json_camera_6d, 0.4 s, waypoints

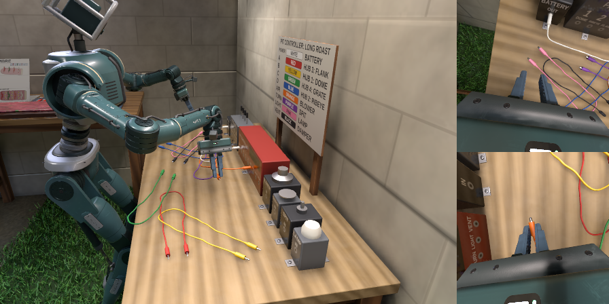R -37 76 1084, 12 99 1, -95 12 -28, 10. L -191 -219 1610, 39 82 42, 16 39 -91, 26. Base. Camera 579, 1 -92 -40
{"right": {"position": [-0.037, 0.076, 1.084], "rotation": [0.278, -0.022, -0.960, -0.954, 0.115, -0.278], "gripper": 0.010}, "left": {"position": [-0.191, -0.219, 1.610], "rotation": [0.905, -0.426, -0.020, 0.164, 0.391, -0.906], "gripper": 0.026}, "base": [0.000, 0.000, 0.000]}

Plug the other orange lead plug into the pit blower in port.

{"right": {"position": [-0.006, 0.087, 1.049], "rotation": [0.702, -0.130, -0.700, -0.644, 0.302, -0.703], "gripper": 0.000}, "left": {"position": [-0.192, -0.219, 1.609], "rotation": [0.904, -0.428, -0.025, 0.161, 0.392, -0.906], "gripper": 0.026}, "base": [0.000, 0.000, 0.000]}
